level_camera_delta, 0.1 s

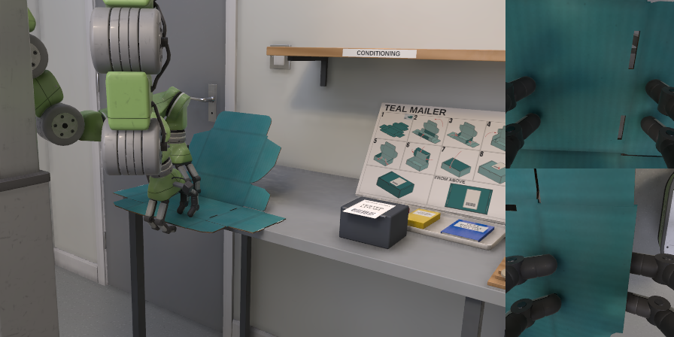R -178 420 1227, 21 94 28, -56 35 -75, 48, tips 18 -32 131, 18 32 131, -18 32 131, -18 -32 131. L -206 394 1399, 1 100 1, -80 0 59, 93, tips 18 55 146, 18 -54 146, -18 -54 146, -18 56 146. Base. Camera 1211, 0 22 98, 100 -2 0

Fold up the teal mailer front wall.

R509486513500500500501t500499500i500500500m500500500r500501500 L496517499500500501499t500499500i500499502m500499501r500496502 B500500500
